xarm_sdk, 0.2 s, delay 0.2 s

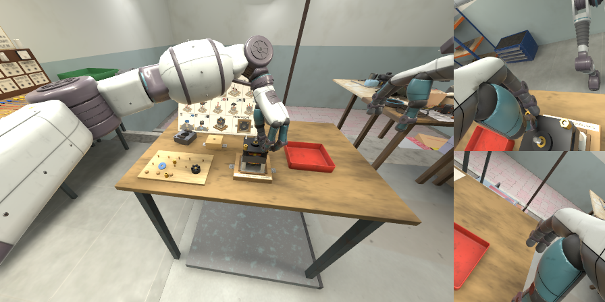R 727 -449 219, -1 0 -100, 100 -5 -1, 90, tips 22 3 153, 34 113 155, 9 113 154. L 663 -86 140, 1 -1 -100, 82 58 0, 0, tips 21 -49 153, 34 -66 154, 8 -71 154. Base. Head 4 38. Camera 265 7 418, 79 6 -61, 7 -100 0
right.set_servo_cartesian([726.8, -448.8, 219.4, -179.5, 0.2, 87.0])
right.set_gripper_position(641)
right.move_thumb(21.6, 2.9, 153.3)
right.move_index(33.9, 113.2, 154.7)
right.move_middle(9.4, 112.9, 154.3)
left.set_servo_cartesian([663.4, -86.0, 140.0, 180.0, 0.9, 125.2])
left.set_gripper_position(0)
left.move_thumb(21.1, -49.4, 152.9)
left.move_index(33.6, -66.1, 154.4)
left.move_middle(8.5, -71.4, 154.0)
base.move(0.0, 0.0, 0.0)
head.move(4.3, 37.9)

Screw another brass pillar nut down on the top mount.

right.set_servo_cartesian([726.6, -449.0, 219.4, -179.5, 0.1, 87.0])
right.set_gripper_position(644)
right.move_thumb(21.6, 2.5, 153.2)
right.move_index(33.8, 113.5, 154.7)
right.move_middle(9.4, 113.1, 154.3)
left.set_servo_cartesian([663.7, -89.7, 140.2, 180.2, 0.0, 92.0])
left.move_thumb(22.1, -47.3, 151.9)
left.move_index(33.6, -68.7, 154.3)
left.move_middle(8.5, -72.1, 153.8)
base.move(-0.1, -0.1, 0.0)
